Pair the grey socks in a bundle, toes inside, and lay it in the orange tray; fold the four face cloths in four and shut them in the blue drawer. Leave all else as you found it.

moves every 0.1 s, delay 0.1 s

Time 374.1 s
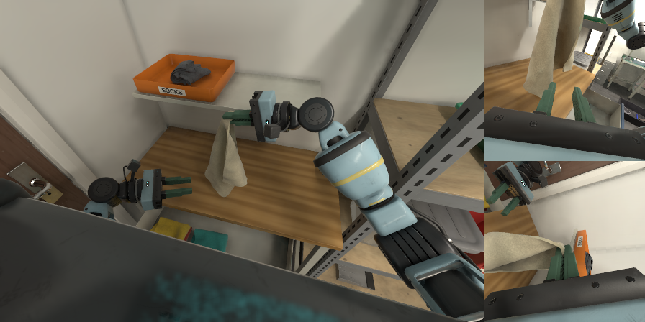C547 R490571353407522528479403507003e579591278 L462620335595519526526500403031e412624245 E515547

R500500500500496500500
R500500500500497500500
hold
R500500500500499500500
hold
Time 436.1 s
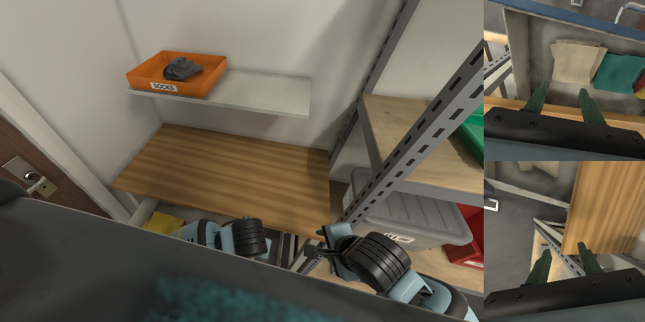C547 R557637298498589545480455587048e605616218 L505657301501597523404495526053e430620277 E515547

B474500500
hold
L501502505499500500500
hold
hold
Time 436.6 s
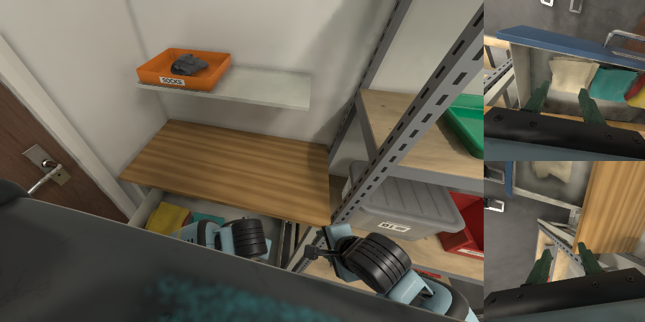C547 R557637298498589545480455587048e604616217 L505657301501597523404495526053e430620277 E515547

hold
L500500499
hold
hold
hold
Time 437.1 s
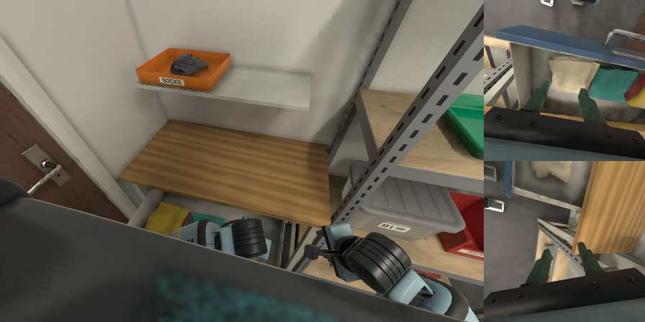C547 R557637298498589545480455587048e605616218 L505657301501597523404495526053e430620278 E515547

hold
L497499500500502500485
L494499500501505500500
L490498499501508501500
L486498498502511501500
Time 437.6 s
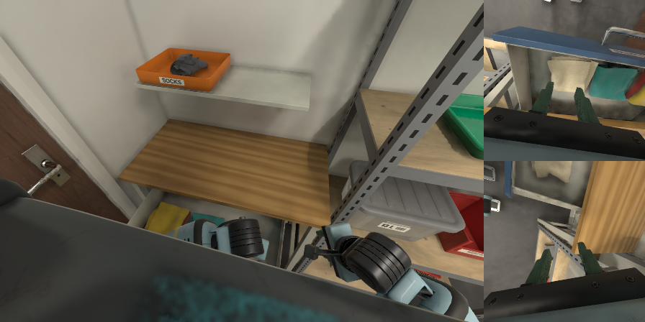C547 R557637298498589546480455587048e605616218 L503656301502597524406494533038e427619279 E515547

L484498498502513501500
L483498498502514501500
L483498497502515501500
L482499496502515501500
L483499497502514501500
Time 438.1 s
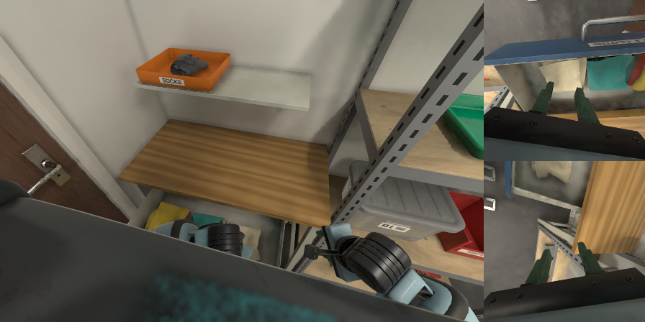C547 R557637298498589546480455587048e605616218 L493655300508596527418491557038e413615280 E515547

L483500496502514501500
L483500496503514502500
L483501496503514503500
L484502496503514503500
L484502495503514503500
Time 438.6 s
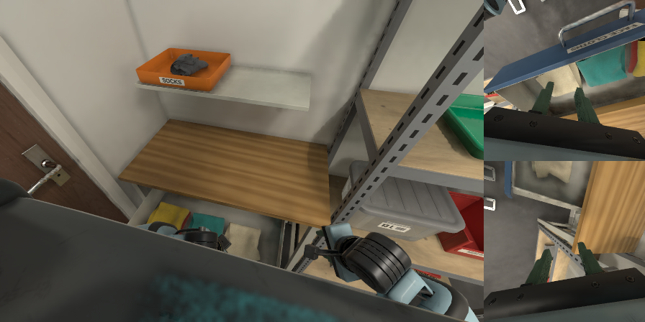C547 R557637298498589546480455587048e605616218 L484656297512595529437484576038e401608281 E515547

L484502494503514503500
L484503495504514502500
L484504494504514502500
L484505493503514503500
L484505494503514503500
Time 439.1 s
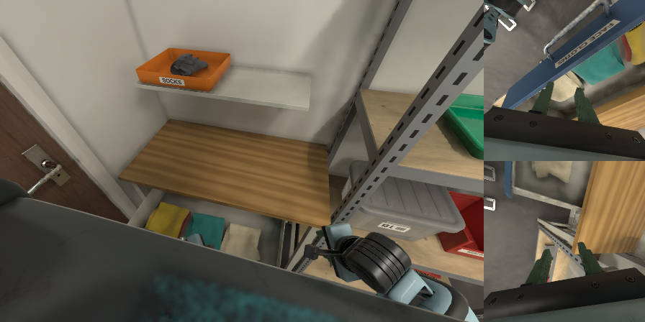C547 R557637298498589546480455587048e605616218 L475657294515594532461476589038e390601280 E515547

L484505493503514503500e483484499
L484506493504514503500e483484499
L483506493504514502500
L482507492504513502500
L481508491505513503500
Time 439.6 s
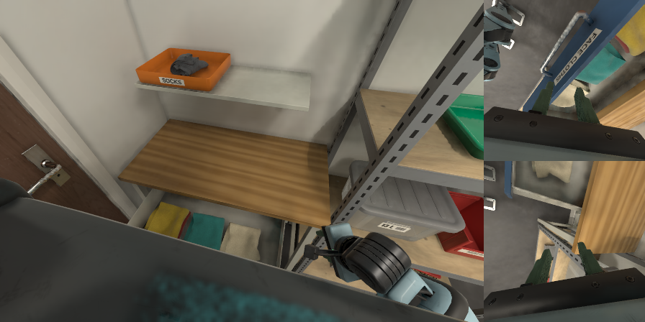C547 R557637298498589546480455587048e605616218 L466661290519592534487468594038e381592278 E515547

L480511490507513503500
L478513489508512503500
L478515488507512503500
L480517490507512502500
L485519493507512502500
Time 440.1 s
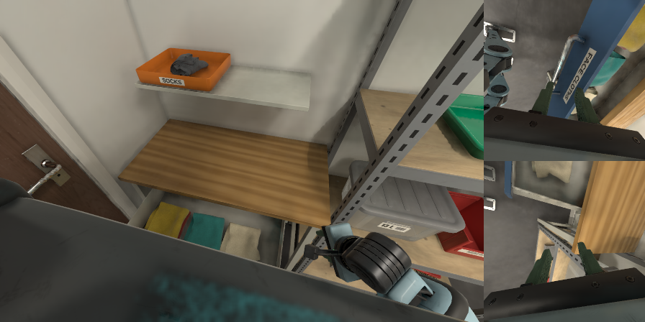C547 R557637298498589546480455587048e605616218 L455668284524588541511455589038e373586271 E515547

L490519495507512503500
L496518500505508502500
L502517504
L504513507
L503509506
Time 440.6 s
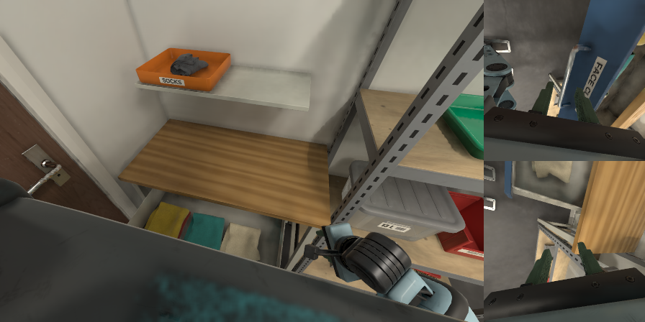C547 R557637298498589546480455587048e605616218 L453678285526586545523450583038e374589270 E515547

L502505503
L501501501
hold
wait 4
L500499500
hold
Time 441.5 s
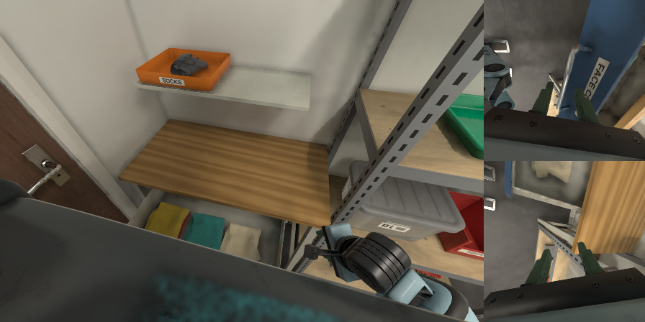C547 R557637298498589546480455587048e605616218 L453679286526586544523450583038e375590270 E515547

hold
hold
L500503501
L501506503
L503508505
L504511506
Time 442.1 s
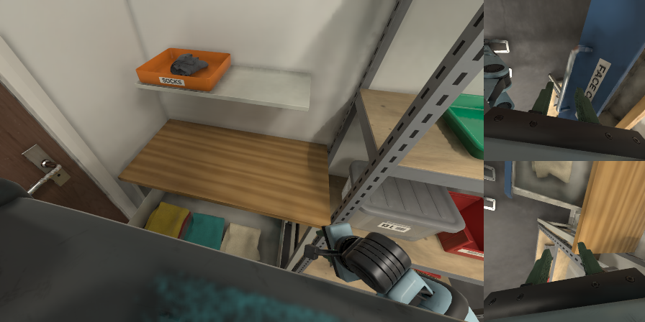C547 R557637298498589546480455587048e605616218 L454681287526586544523450584038e376591271 E515547

L505513507
L505514507
L504513507
L503511506
L503508504e505504505
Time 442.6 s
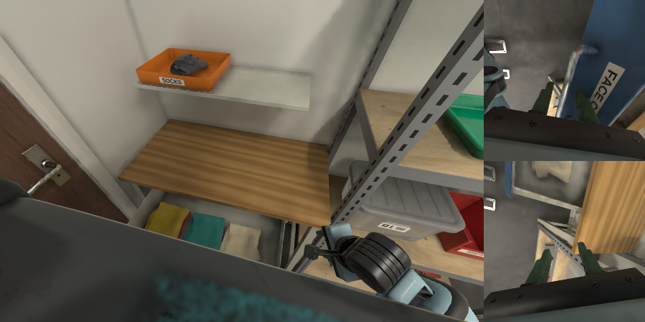C547 R557637298498589546480455587048e605616218 L456688290526586544522450583038e380595272 E515547

L501505502
L500502502
L500501500
hold
hold
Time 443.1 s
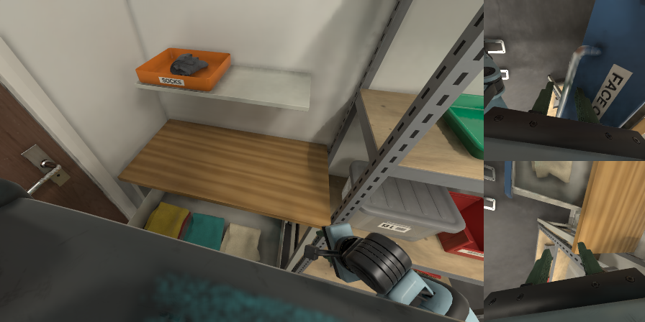C547 R557637298498589546480455587048e605616218 L457689291526586544522450583038e381596272 E515547

L500500500500500500494
hold
L500500500500500500494
hold
L500500500500500500494
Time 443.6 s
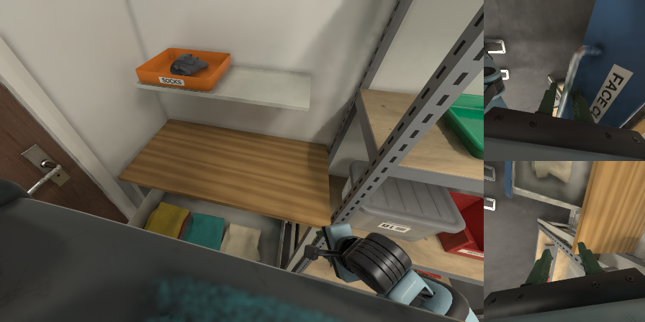C547 R557637298498589546480455587048e605616218 L457689291526586544522450583027e381596272 E515547

hold
L500500500500500500494
hold
L500500499500500500495
hold
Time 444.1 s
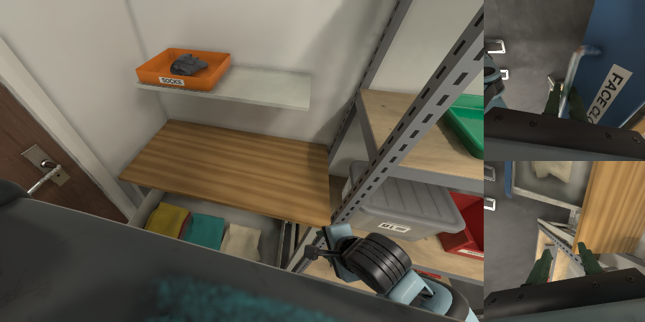C547 R557637298498589546480455587048e605616218 L457689291526585545522449583012e381596272 E515547

L500501499499500500496
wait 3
L500500501501501501500
L501500504
L503500510502501500500
L504500515503501500500
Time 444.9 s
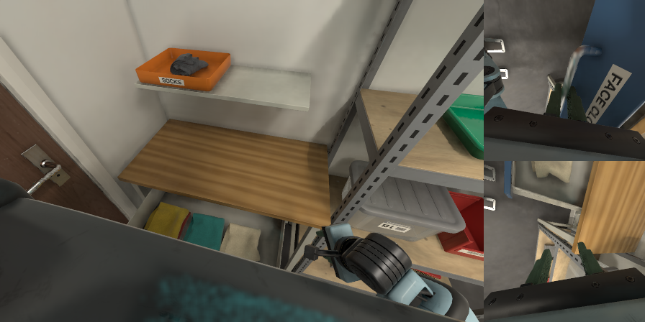C547 R557637298498589546480455587048e605616218 L457689292526585545521450584012e381596273 E515547

L505500518504501499500
L505500519504501499500
L506500519504502499500
L505500518504502499500
L505500517505501499500
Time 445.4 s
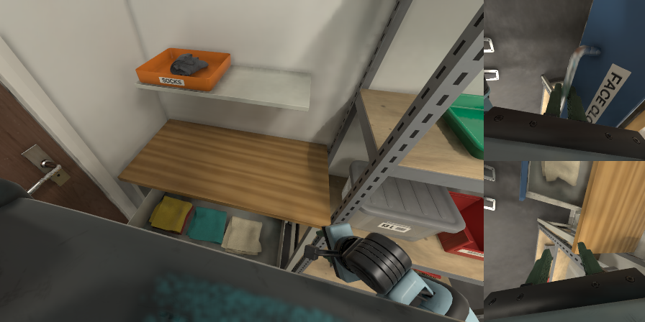C547 R557637298498589546480455587048e605616218 L459689301528582550521444581012e383597275 E515547

L505500517505501499500
L505500517504501499500
L506500518505502499500
L506499518505502499500
L506499517505501499500
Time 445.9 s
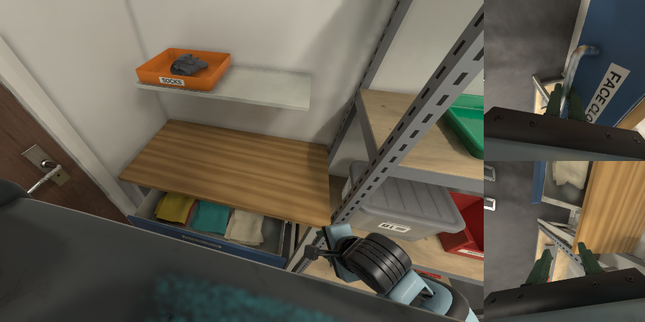C547 R557637298498589546480455587048e605616218 L462689310529577556519438576012e385599276 E515547

L506499517505501499500e506502505
L506499517505502499500e506502506
L506499517505502499500e506502504
L506499516504501499500
L506499516504501499500
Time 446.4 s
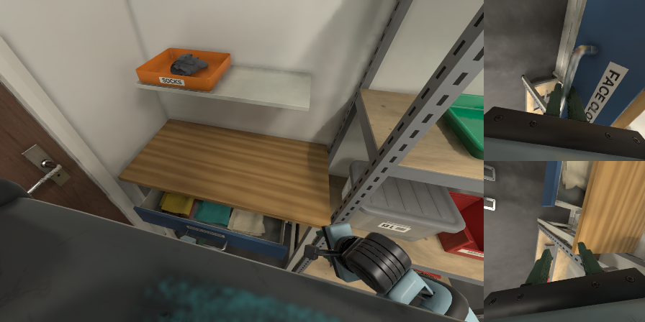C547 R557637298498589546480455587048e605616219 L464689319531572562518432571012e389600278 E515547

L506499517504501499500
L506499517504502499500
L506499517504501499500
L506499516504501500500
L506499516504501500500
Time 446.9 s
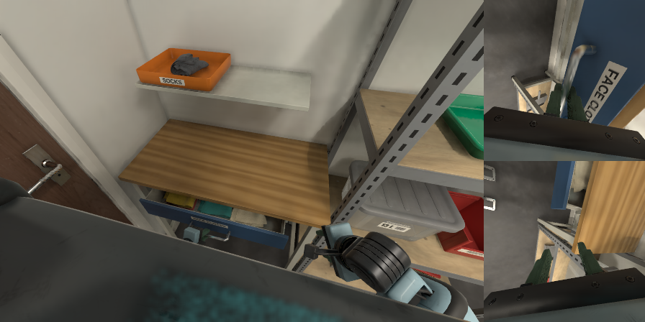C547 R557637298498589546480455587048e605616219 L466689329532567567517427566012e392602280 E515547

L506499516503501499500
L506499516503502499500
L506499516
L506499516502501500500
L506499516503501500500
